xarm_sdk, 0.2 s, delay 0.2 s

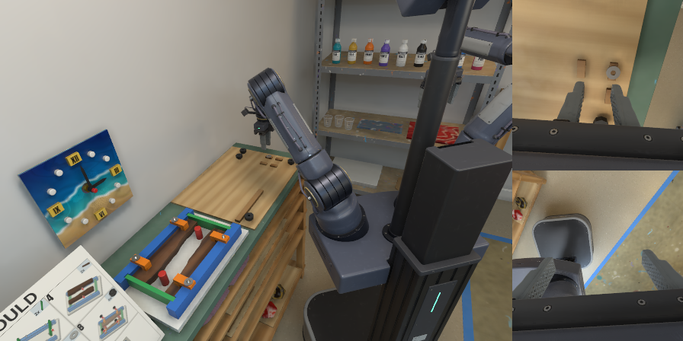R 313 -318 1135, 0 0 -100, 0 -100 0, 110. L 528 285 952, 0 1 -100, 78 -63 0, 33. Base. Camera -590 507 1591, 82 -12 -56, -20 -98 -7
right.set_servo_cartesian([313.0, -317.6, 1135.3, -180.0, 0.1, 0.0])
right.set_gripper_position(850)
left.set_servo_cartesian([527.8, 285.1, 952.4, -179.7, -0.2, 51.0])
left.set_gripper_position(257)
base.move(0.0, 0.0, 0.0)

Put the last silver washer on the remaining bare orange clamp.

right.set_servo_cartesian([312.9, -317.5, 1135.3, -180.0, 0.0, 0.0])
left.set_servo_cartesian([549.1, 268.1, 938.5, -180.0, 0.0, 50.9])
